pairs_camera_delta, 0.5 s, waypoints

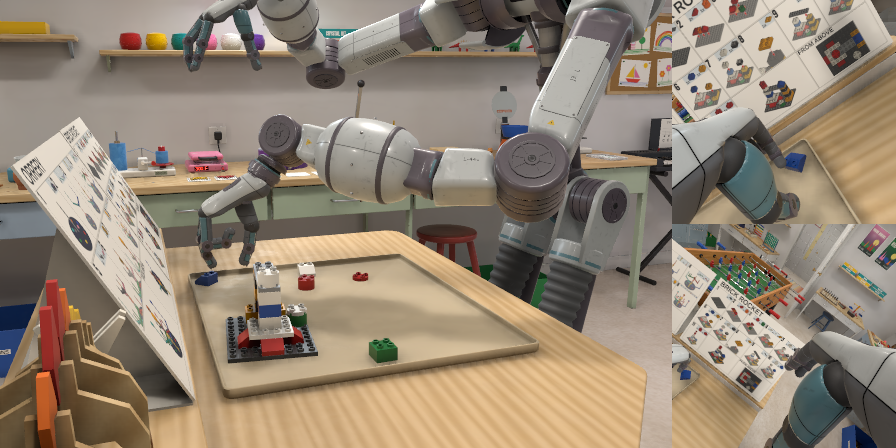R -247 -360 1434, 1 97 22, -90 10 -42, 119, tips 21 -14 152, 30 130 154, 6 130 155. L -209 65 1235, 1 97 23, 97 -7 25, 24, tips 21 -27 153, 22 -89 155, 9 -54 93. Camera 390, -1 -98 -22

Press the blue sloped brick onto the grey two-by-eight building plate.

R: position x=+0 y=+0 z=+1 rotation rx=-0.2 ry=+0.1 rz=-0.1 thumb thumb_x=+0 thumb_y=+0 thumb_z=+0 index index_x=+0 index_y=+0 index_z=+0 middle middle_x=+0 middle_y=+0 middle_z=+0 | L: position x=-22 y=+0 z=+0 rotation rx=-0.8 ry=-32.4 rz=-7.2 grip=+1 thumb thumb_x=+0 thumb_y=-1 thumb_z=+0 index index_x=+0 index_y=+1 index_z=+0 middle middle_x=+0 middle_y=+0 middle_z=-1
